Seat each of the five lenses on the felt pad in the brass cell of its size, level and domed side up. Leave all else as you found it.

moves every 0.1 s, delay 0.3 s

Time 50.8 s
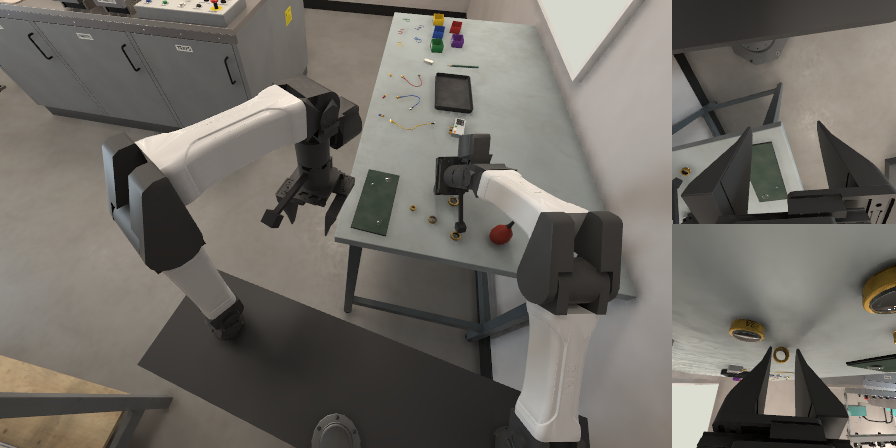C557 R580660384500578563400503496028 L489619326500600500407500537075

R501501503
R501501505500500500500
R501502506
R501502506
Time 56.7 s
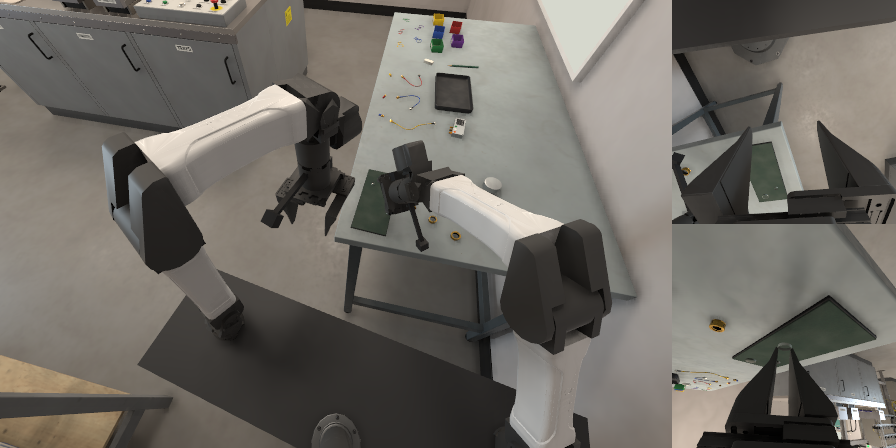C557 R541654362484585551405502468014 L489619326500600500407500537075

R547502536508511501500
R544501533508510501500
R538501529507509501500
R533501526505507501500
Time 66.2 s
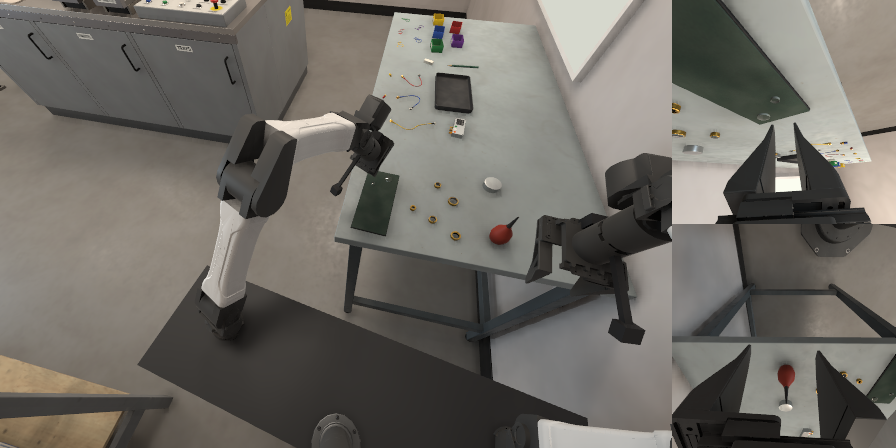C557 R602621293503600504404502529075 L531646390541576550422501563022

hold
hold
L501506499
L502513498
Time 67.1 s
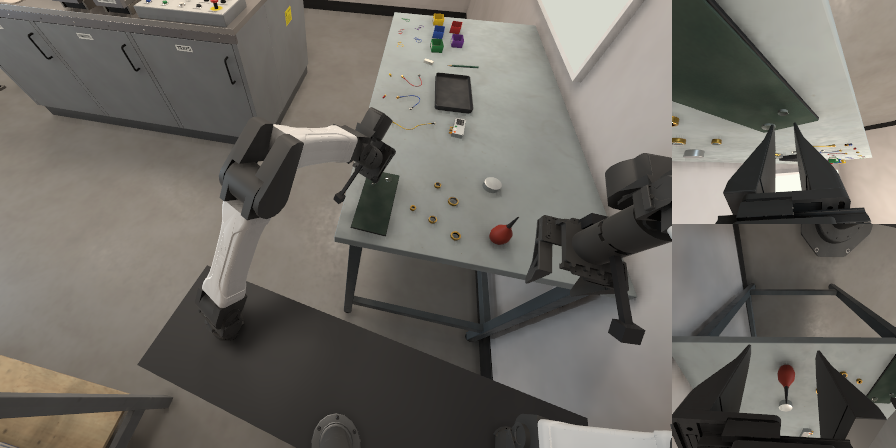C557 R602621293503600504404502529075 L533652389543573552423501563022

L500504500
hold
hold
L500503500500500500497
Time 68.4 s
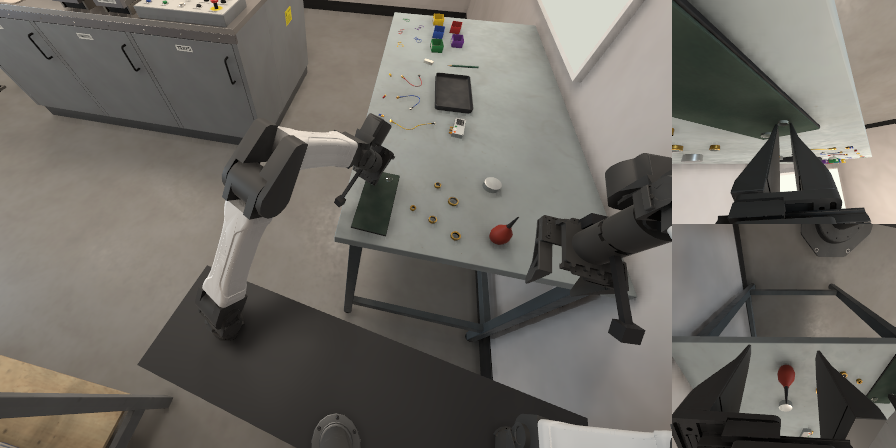C557 R602621293503600504404502529075 L534655390544573553423501563013

L500503498
L500503498
hold
L500499497
L502491496
L509486491498502502500
L520485484496505505500
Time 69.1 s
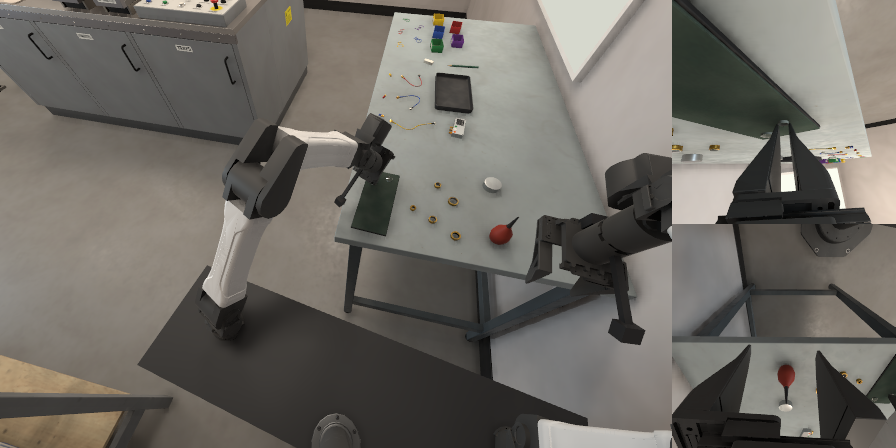C557 R602621293503600504404502529075 L534655390544572553423500563011

L531490475494508507500
L538497468492510508500
L541501464491511509500
L540503465492511509500
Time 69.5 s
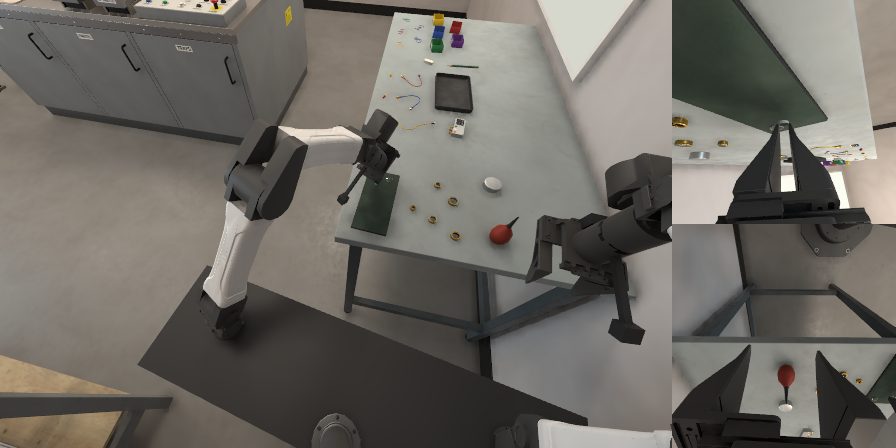C557 R602621293503600504404502529075 L536651388543574551424500565011

L532502471493509508500
L521501480495506506500
L512500487497504504500
L507500490498503502500
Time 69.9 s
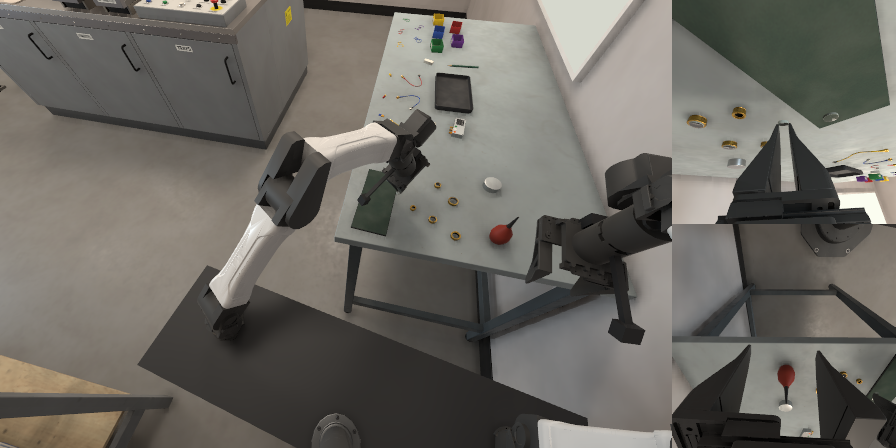C557 R602621293503600504404502529075 L552650375541584536434500575011

L505499492
L504499495499501501500
L503500497
hold
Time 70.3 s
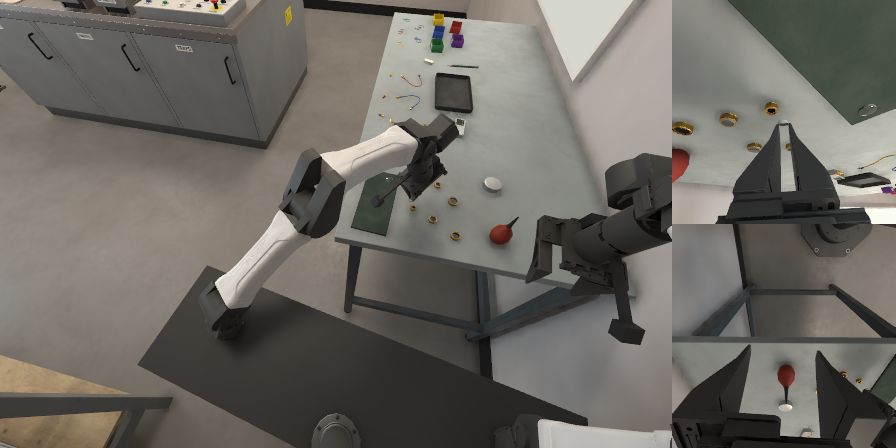C557 R602621293503600504404502529075 L559650369538587530439500579011

hold
hold
L500503498500501500500
L501505496501501499500
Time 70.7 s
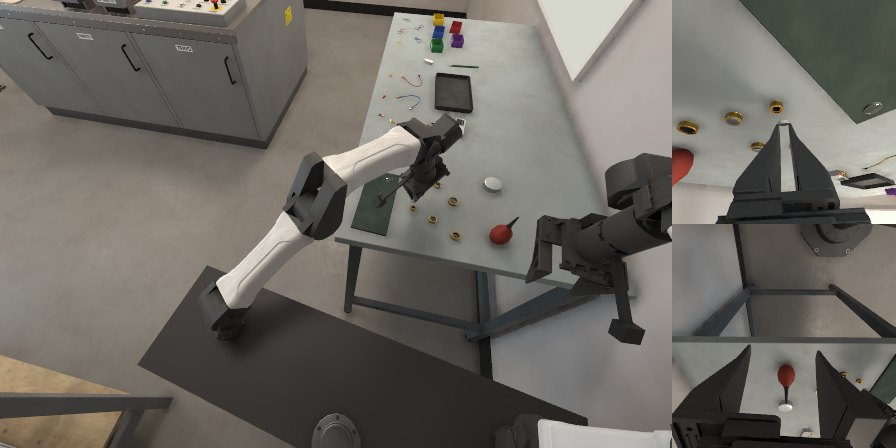C557 R602621293503600504404502529075 L560649368538588529440500580011

L502505496
L503504497
L502502498
hold
L501500500
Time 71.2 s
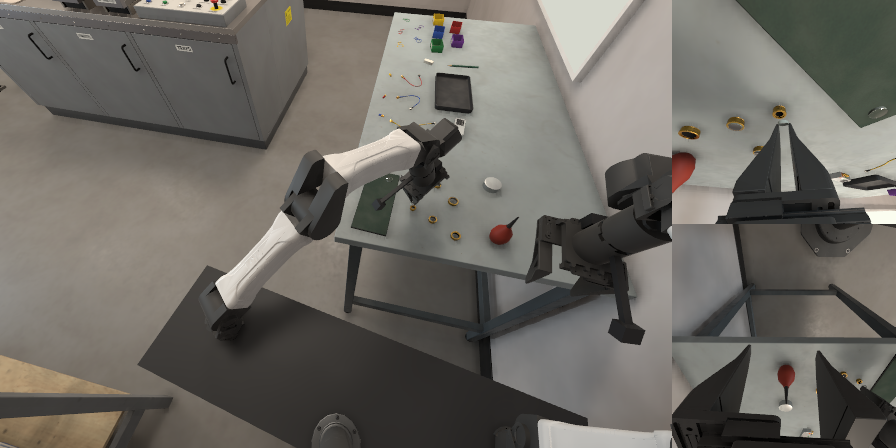C557 R602621293503600504404502529075 L560651367538588529440500580011

hold
L501499500
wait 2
L500502502500499500500
L499505503
L501507503500499500500
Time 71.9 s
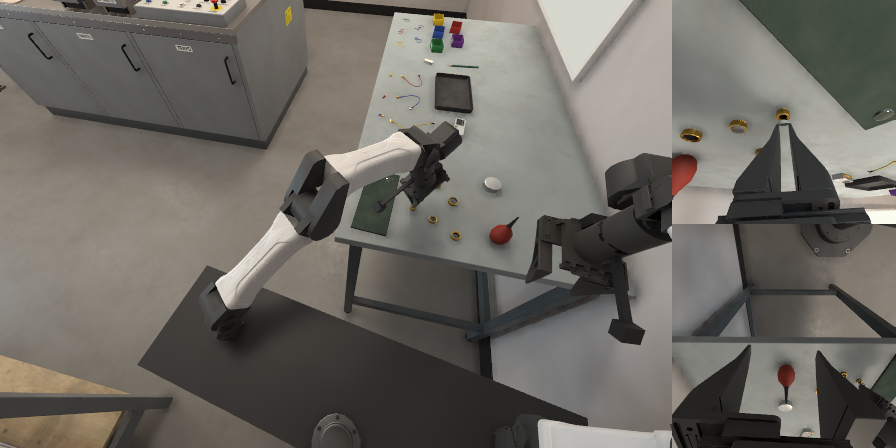C557 R602621293503600504404502529075 L561652366539587529441500580011

L503507503
L504505503
L503502502
L501501501
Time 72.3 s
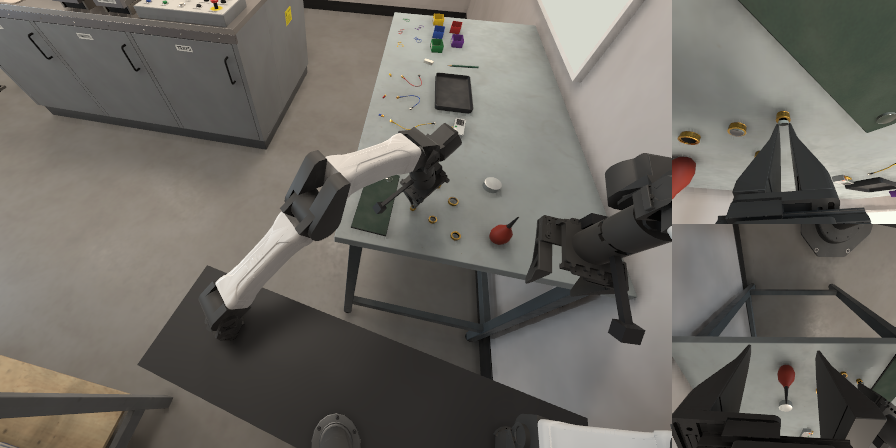C557 R602621293503600504404502529075 L561654366539588529440500580011

hold
hold
hold
hold
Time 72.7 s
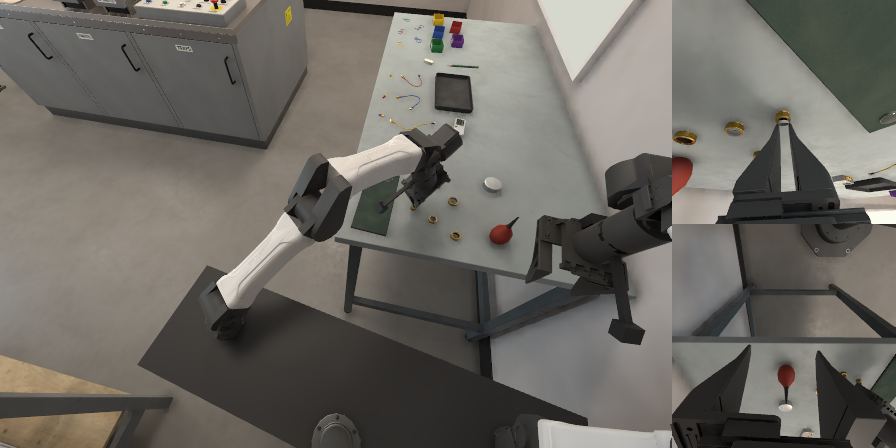C557 R602621293503600504404502529075 L562654367539587529440500580011

L499500500499499500510
L500499500
L500499500
L499499501500500501500
hold
L499501500
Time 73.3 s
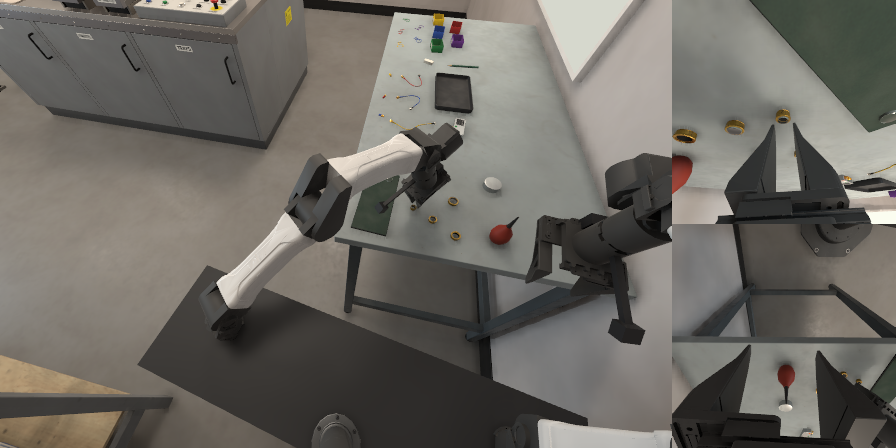C557 R602621293503600504404502529075 L562654367539587529439500580021

hold
hold
hold
L498494504501499499500
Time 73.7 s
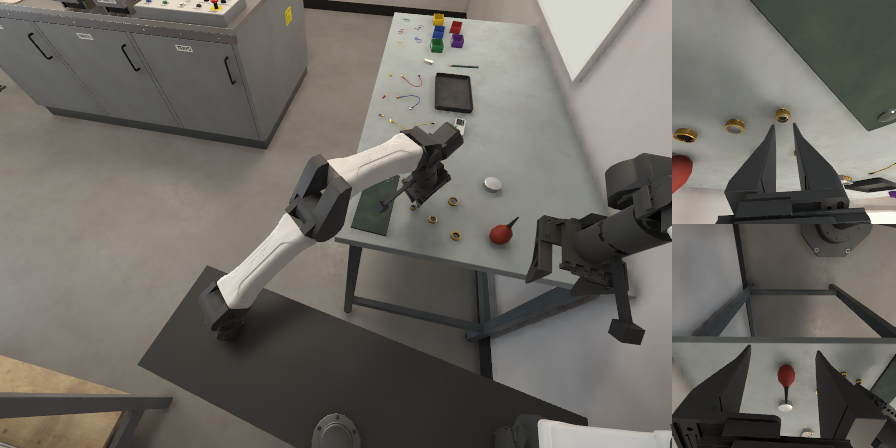C557 R602621293503600504404502529075 L562653367539587529440500580021

L495488508502498498510
L490485517504497495500
L484487526507495493500
L478490536509492490500
L475494541510491489500
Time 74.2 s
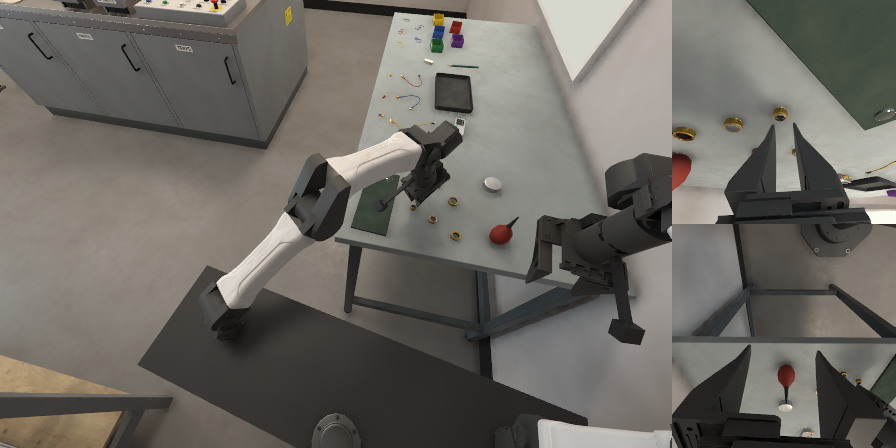C557 R602621293503600504404502529075 L561652368539587530439500579027

L474499542510491488500
L476503536509492490500
L482504527507493492500
L489503517505496495500
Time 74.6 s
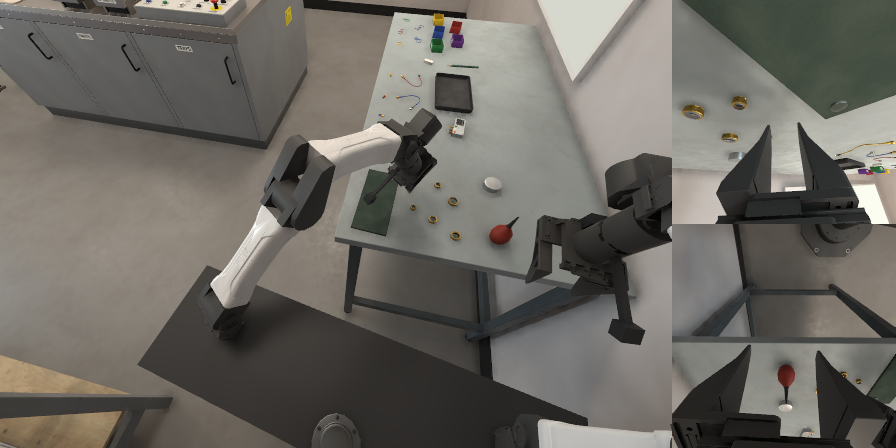C557 R602621293503600504404502529075 L553648381545579542432499573031

L492501511503497497500
L492501509
L495500506
L497499505501499499500
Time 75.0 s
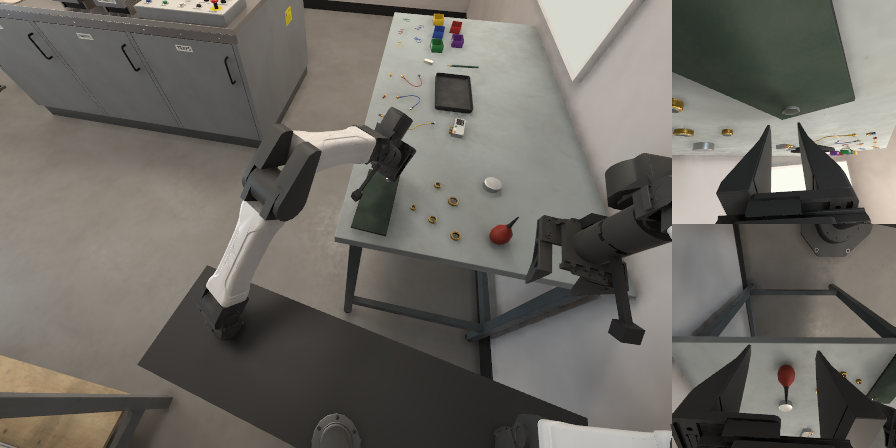C557 R602621293503600504404502529075 L547650391548570553426500567031

hold
hold
hold
L504505498
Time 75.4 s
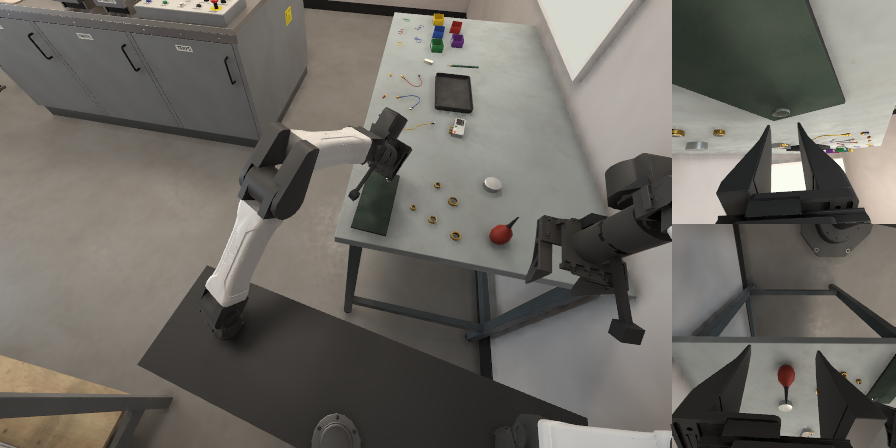C557 R602621293503600504404502529075 L544650394548568555424500566031

L506511496500501500500
L505512498
L502510499
L501506500
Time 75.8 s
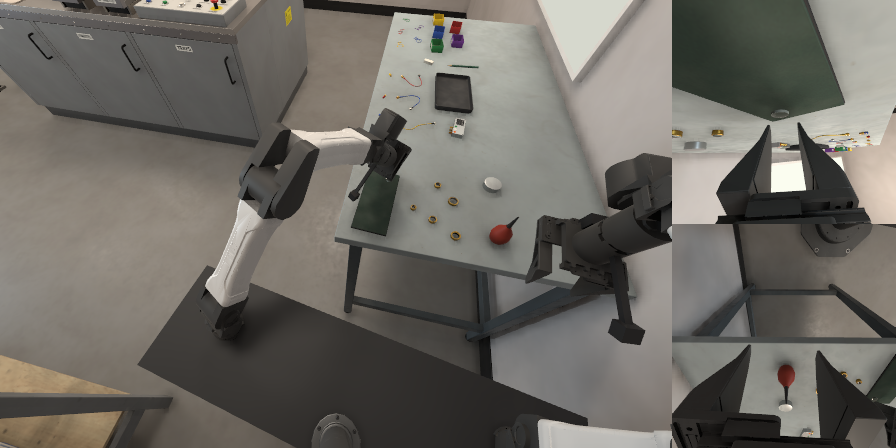C557 R602621293503600504404502529075 L545651394549567556425500566031

L500504500
hold
hold
L501502500500500500497
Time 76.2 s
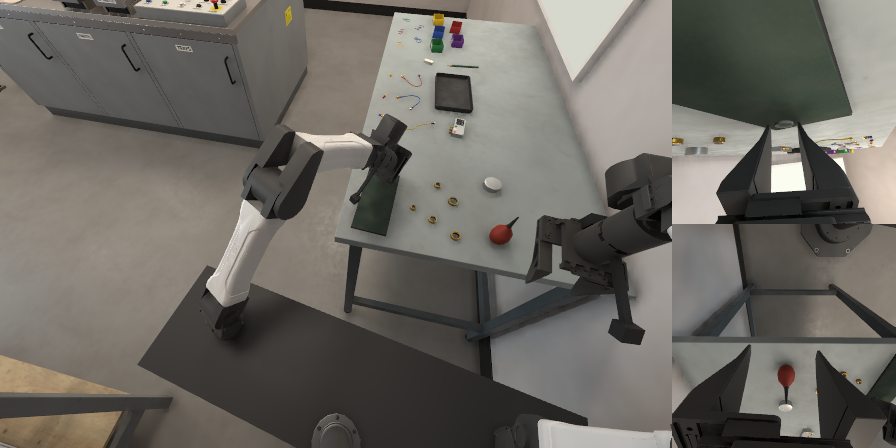C557 R602621293503600504404502529075 L546654393549568555425500566031

hold
L500502500500500500497
hold
L500502500499500500497
hold
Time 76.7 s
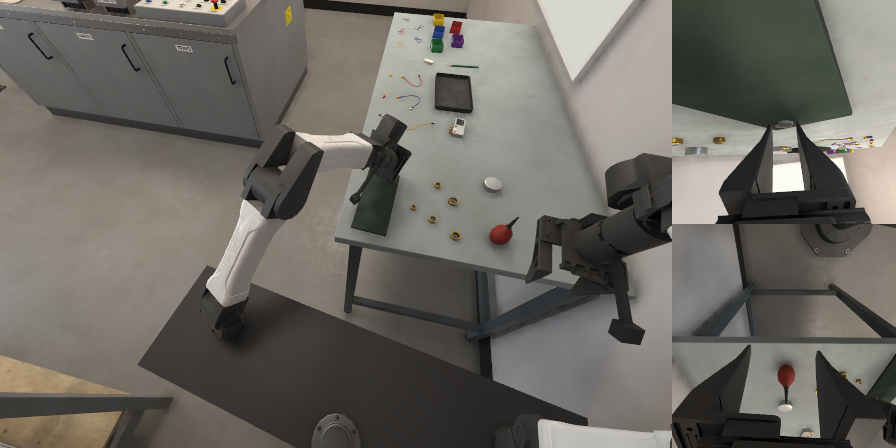C557 R602621293503600504404502529075 L546654393549567555425501566025

L501502499500500500497
hold
L499503500499500500497
L499503499
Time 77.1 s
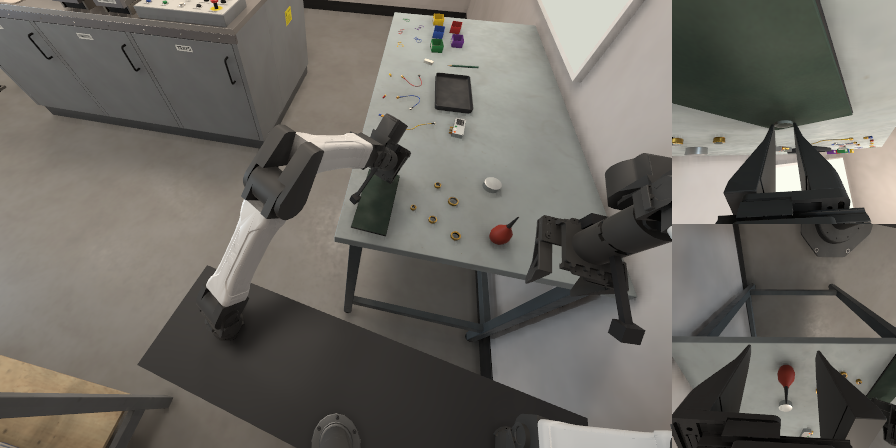C557 R602621293503600504404502529075 L546654393549568555425501566020

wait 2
L502495497500501500496
L505489493
L512485484499504501500
L520486474499506502500
L527492466498508503500
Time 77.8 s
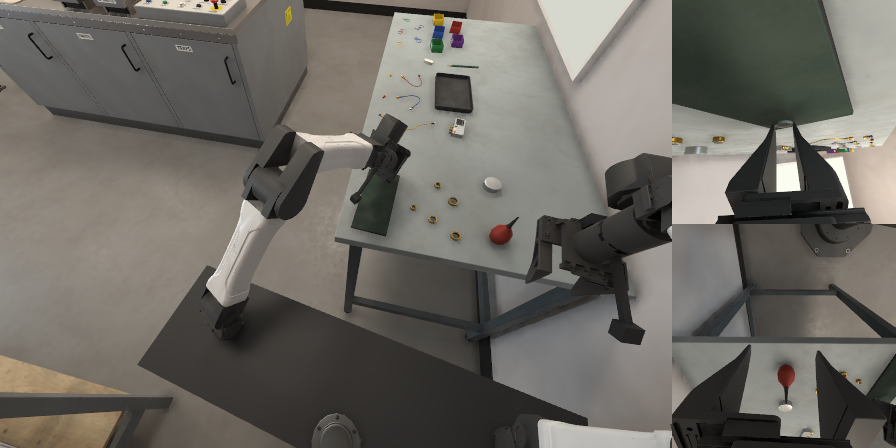C557 R602621293503600504404502529075 L546654393549567555425501566020

L531499461498510503500
L533502457498510503500
L534503453498510503500
L533503453498510504500
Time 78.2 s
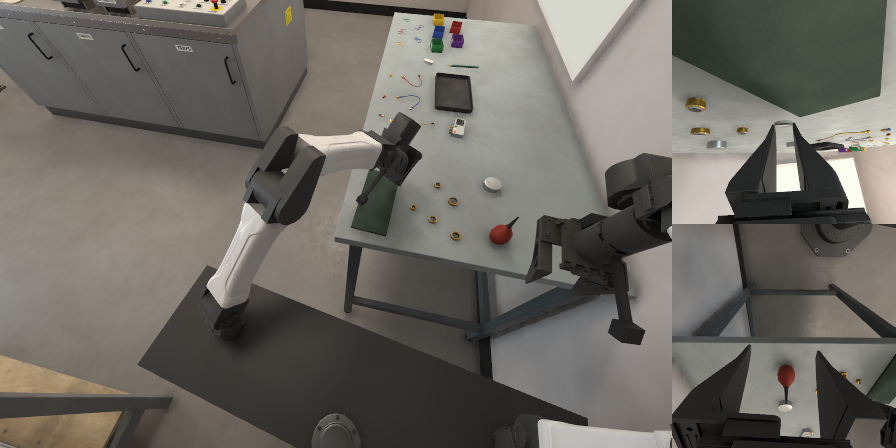C557 R602621293503600504404502529075 L553649385552569551430500571020

L533502453498511504500
L533501454497511503500
L533500456498510503500
L531501458498510503500
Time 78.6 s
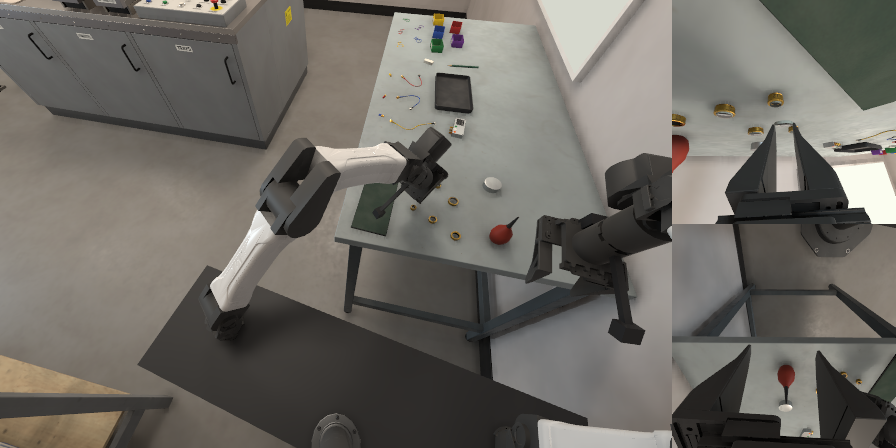C557 R602621293503600504404502529075 L566650368555572542440499580020

L527502462498509503500
L520503472498507502500
L513502482499504502500
L507501488500502501500
